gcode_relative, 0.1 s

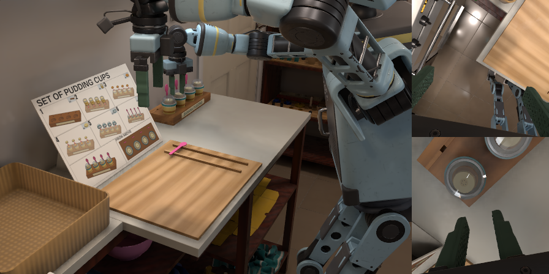R 597 -372 994, 0 2 -100, -77 -64 -1, 30. L 507 362 1256, 0 0 -100, 0 -100 0, 110. Base. Camera 290 1198 1560, 11 -90 -43, -99 -13 2

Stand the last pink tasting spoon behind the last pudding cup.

T1 G91 G1 X-3.3 Y10.9 Z-4.6 A2.6 B1.5 C-2.9 S29.9
